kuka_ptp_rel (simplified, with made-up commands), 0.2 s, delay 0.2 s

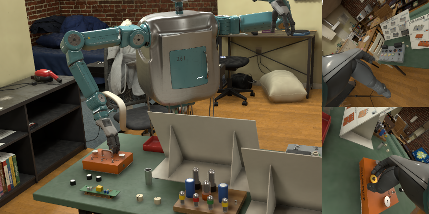R joints -6 96 -51 110 148 16 -59, 298 -473 60, 0 0 -100, 100 7 0, 30, tips 15 24 124, 24 69 125, 7 70 125. L joints 94 66 -46 119 82 -105 47, 415 315 493, 0 0 -100, -100 0 0, 96, tips 15 12 123, 21 -106 124, 4 -106 125. Torso joints 391. Base. Camera 1996 -953 807, -88 37 -31, 41 91 -6

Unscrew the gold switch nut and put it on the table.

R: PTP_REL {A1 0.09, A2 0.02, A3 -0.09, A4 -0.02, A5 -0.28, A6 -0.15, A7 0.18}
R: GRIP(29.0)
R: SET_thumb({thumb_x 0.4, thumb_y 2.9, thumb_z -0.6})
R: SET_index({index_x 0.0, index_y -3.1, index_z 0.0})
R: SET_middle({middle_x 0.0, middle_y -1.2, middle_z 0.1})
